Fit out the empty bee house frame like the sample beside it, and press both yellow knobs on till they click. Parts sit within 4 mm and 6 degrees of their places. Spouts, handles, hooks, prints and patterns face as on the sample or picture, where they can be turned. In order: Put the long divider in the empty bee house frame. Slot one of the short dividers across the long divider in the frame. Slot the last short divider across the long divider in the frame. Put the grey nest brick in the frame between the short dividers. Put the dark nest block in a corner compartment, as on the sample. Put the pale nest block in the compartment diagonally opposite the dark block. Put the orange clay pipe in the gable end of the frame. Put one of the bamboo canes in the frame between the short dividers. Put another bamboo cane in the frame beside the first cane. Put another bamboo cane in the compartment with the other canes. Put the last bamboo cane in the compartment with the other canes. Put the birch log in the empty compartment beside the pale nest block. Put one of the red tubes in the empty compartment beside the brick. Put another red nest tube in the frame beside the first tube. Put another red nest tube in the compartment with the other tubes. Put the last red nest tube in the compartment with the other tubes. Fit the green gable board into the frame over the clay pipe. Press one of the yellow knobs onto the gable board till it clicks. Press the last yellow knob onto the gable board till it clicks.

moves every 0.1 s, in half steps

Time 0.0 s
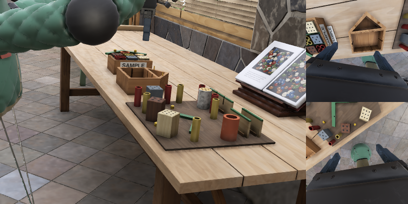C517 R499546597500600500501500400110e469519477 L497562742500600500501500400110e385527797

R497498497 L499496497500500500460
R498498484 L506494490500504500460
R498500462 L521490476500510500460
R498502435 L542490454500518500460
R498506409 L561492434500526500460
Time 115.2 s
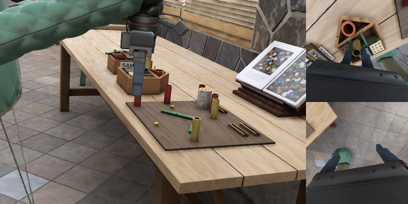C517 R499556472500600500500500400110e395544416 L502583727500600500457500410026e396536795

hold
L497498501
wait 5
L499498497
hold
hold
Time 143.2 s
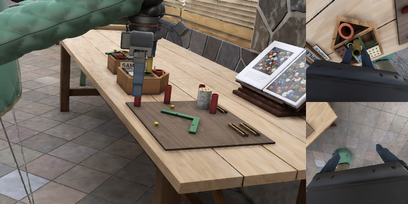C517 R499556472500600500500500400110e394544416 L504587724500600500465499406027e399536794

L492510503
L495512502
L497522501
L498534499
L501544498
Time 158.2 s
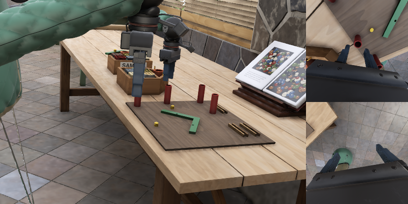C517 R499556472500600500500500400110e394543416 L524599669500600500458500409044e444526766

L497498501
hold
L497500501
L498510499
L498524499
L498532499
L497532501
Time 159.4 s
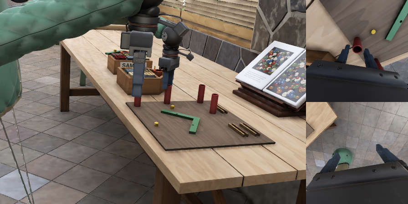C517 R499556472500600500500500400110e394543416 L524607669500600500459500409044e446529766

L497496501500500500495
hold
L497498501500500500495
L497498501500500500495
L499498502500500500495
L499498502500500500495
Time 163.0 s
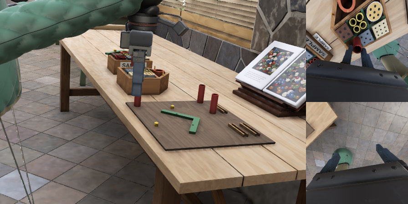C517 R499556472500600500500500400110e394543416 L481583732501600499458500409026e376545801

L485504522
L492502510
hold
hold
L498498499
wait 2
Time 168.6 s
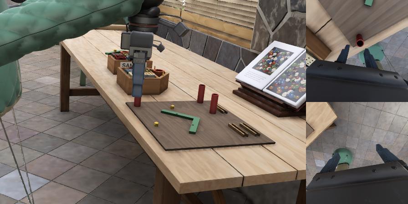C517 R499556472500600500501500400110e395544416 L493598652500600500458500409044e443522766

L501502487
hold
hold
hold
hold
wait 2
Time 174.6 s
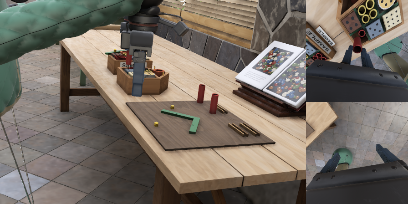C517 R499556472500600500500500400110e395543416 L475584741500600500458500409026e367550802

L498498499
hold
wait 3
L497496497
hold
hold
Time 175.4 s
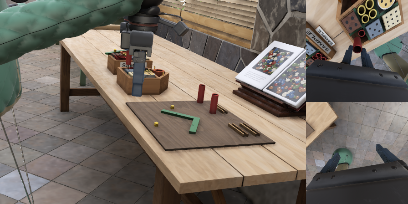C517 R499556472500600500500500400110e395543416 L475584740500600500458500409026e367550802

L498498499
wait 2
L498502499
L498508499502500501500
L497514501
L497516501
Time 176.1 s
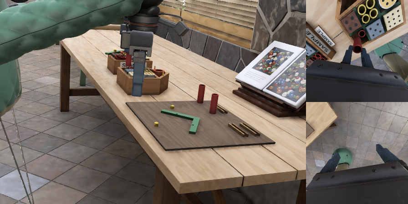C517 R499556472500600500500500400110e395543416 L475586740500600501458501409026e367550802

L496516500
L496518499
L498522499
L502528501
L507542505
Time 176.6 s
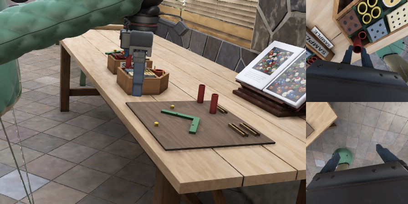C517 R499556472500600500500500400110e395543416 L476593740500600501458500409026e366551802

L510554508
L510558508
L509550506
L504538501
L500522500
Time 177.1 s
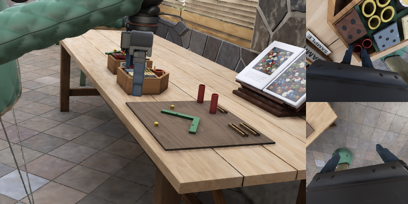C517 R499556472500600500500500400110e395543416 L478606742500600501458500409026e367552802

L497510501
hold
L498500499
hold
L498500499500500500510
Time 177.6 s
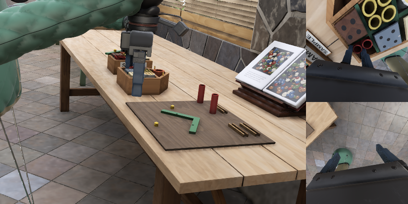C517 R499556472500600500500500400110e395543416 L478606742500600501458501409026e367552802

L498500499500500500506
hold
hold
L498492499
L498476499
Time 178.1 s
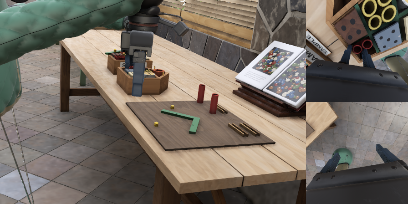C517 R499556472500600500500500400110e395543416 L478606742500600501458501409032e367552802

L503460497
L522456483
L547464465500500500512e572460488
L573476447
L589484439
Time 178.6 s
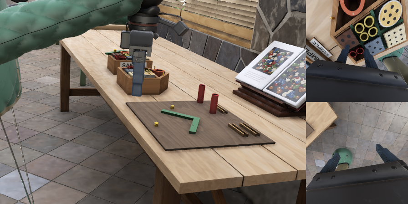C517 R499556472500600500500500400110e395543416 L489598734500600501457501409044e378546800

L594492432
L592496432498500499500e624452459
L590496433e617458457
L592496432e620462449
L591498435e615468445
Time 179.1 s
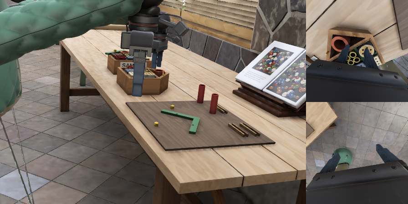C517 R499556472500600500501500400110e395543416 L514598717499600500458500409044e408534791

L594496432e615470439
L593496434e611476435
L591498435e605482432
L590498437e599488430
L591496435e600492424
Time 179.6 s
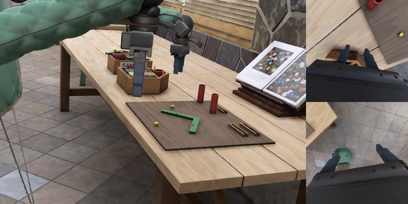C517 R499556472500600500500500400110e394543416 L538598699499600500458500409044e434528775

L590498437e598494419
L590498437499498497500e595496415
L582498442
L566500453
L547500469
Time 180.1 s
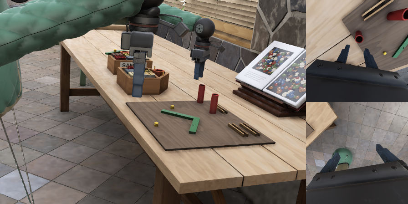C517 R499556472500600500500500400110e394543416 L559598684500600500458500409044e454527757

L526502483
L510502496
hold
hold
hold
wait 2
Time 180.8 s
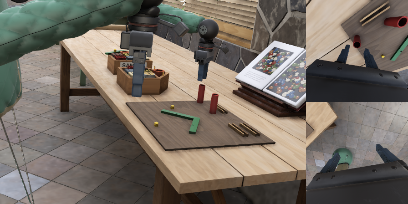C517 R499556472500600500500500400110e394543416 L562599683500600500458500409044e457527754

hold
L499498504
hold
L497498503
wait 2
L497510501
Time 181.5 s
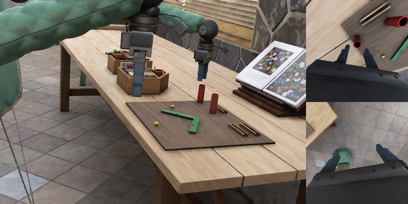C517 R499556472500600500500500400110e394543416 L562599683500600500458500409044e457527754

L497524501
L499532504e513516488
L499530502e514512486
L497522501
L497514501
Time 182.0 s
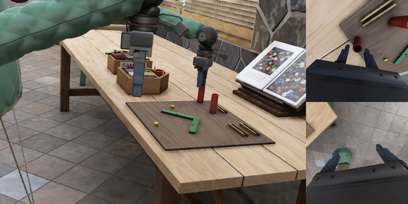C517 R499556472500600500500500400110e394543416 L562606683500600500458500409044e457529754

hold
L497500501
L497498501500500500495
hold
L499498502500500500495
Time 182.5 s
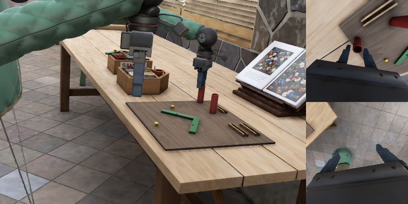C517 R499556472500600500500500400110e394543416 L562607683500600500458500409036e458530754

L497496501500500500495
L497496501500500500495
L497496501500500500495
L499498502500500500495
L497498501500500500495
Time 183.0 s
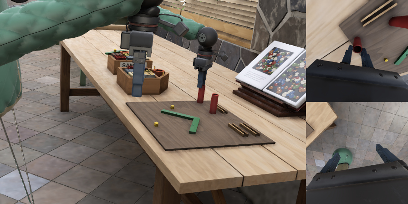C517 R499556472500600500500500400110e394543416 L562607683500600500458500409026e458530754

L497498503500500500495
hold
L499498502500500500495
L499498502500500500504
hold
hold
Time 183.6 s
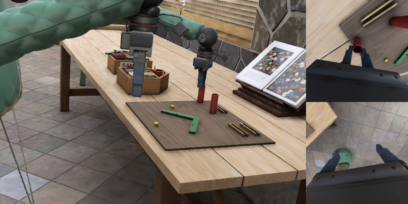C517 R499556472500600500500500400110e394543416 L562607683500600500458500409026e458530754

L495476502
L491452505
L480422511e490474504
L466410521e476468516
L445410534e461470532
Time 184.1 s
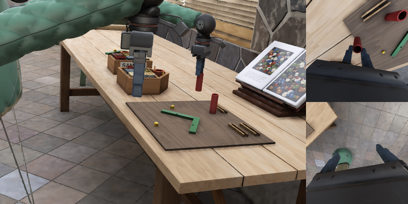C517 R499556472500600500501500400110e394543416 L557591686500600500458500409026e453525757

L426428545e446480547
L411454555e436492558
L406474557e432504561
L403488560e424512564
L400494561e424516560
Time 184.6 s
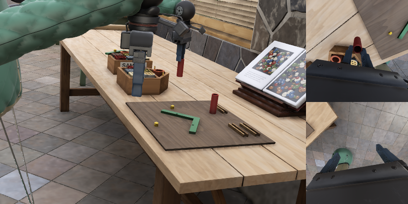C517 R499556472500600500500500400110e394543416 L534582699501600500458500409026e434522774

L401498559e420522558
L398500560500502500500e417526557
L401498559e414528554
L400498561e411530550
L400498561499500502500e414534543
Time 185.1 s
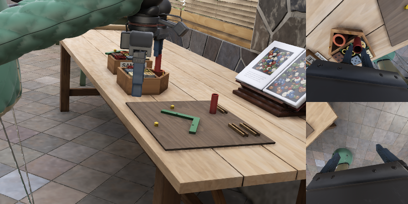C517 R499556472500600500500500400110e394543416 L509582715501600500458501409026e409529789

L400498561e411538539
L401500559e408542536
L403498560
L403498558
L413498551
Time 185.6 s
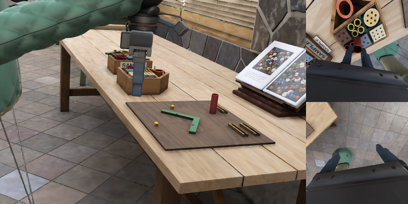C517 R499556472500600500500500400110e394544416 L484582729501600500458500409026e382541800

L430500541
L443500533
L463502522
L475502514
L487502506
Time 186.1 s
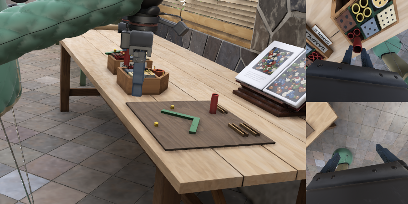C517 R499556472500600500500500400110e395544416 L473583736500600500458500409026e367549802

hold
hold
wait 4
L499498497
hold
hold
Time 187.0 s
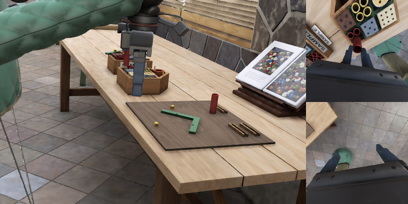C517 R499556472500600500500500400110e395544416 L473584736500600500458500409026e367550802

hold
L497500501
L497506501501502503500
L498512499
L498516499500500500500
L498516499
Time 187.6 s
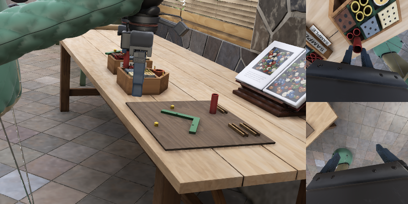C517 R499556472500600500500500400110e395544416 L473587736499600500457500410026e367550802

L497518501
L498522499
L499530497
L500542489
L500552485
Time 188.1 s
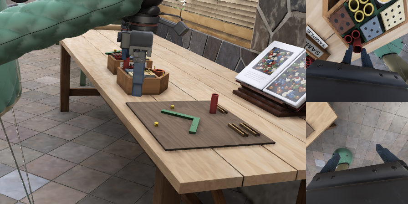C517 R499556472500600500500500400110e395544416 L473596734499600500457500410026e367551802

L500556485
L499552487
L499538491
L499522497
L497510501
